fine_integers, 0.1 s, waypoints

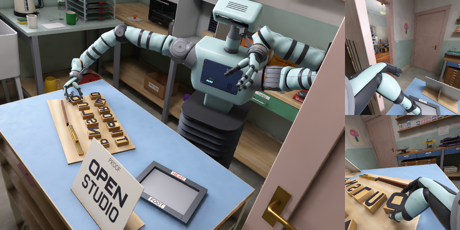R 408 -603 28, 31 76 -57, 92 -38 0, 32, tips 13 8 105, 13 68 105, 5 37 62. L 458 120 413, 52 -51 -69, -76 -64 -10, 81, tips 13 10 103, 18 -89 104, 3 -89 105. Base. Camera 1278 262 771, -78 -31 -55, -45 88 15
40825,-60251,2762,-19983,-13331,-10432,3182,1282,789,10453,1266,6792,10535,468,3670,6237,45796,11951,41282,24002,-11858,10934,8060,1263,1025,10333,1783,-8898,10428,340,-8946,10526,0,0,0

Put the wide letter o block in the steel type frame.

40774,-60244,2831,-19958,-13467,-10396,1528,1282,2107,10354,1363,5528,10386,566,3670,5991,45816,11925,41261,24005,-11874,10913,8060,1262,1024,10334,1784,-8896,10429,340,-8945,10527,2,0,-1
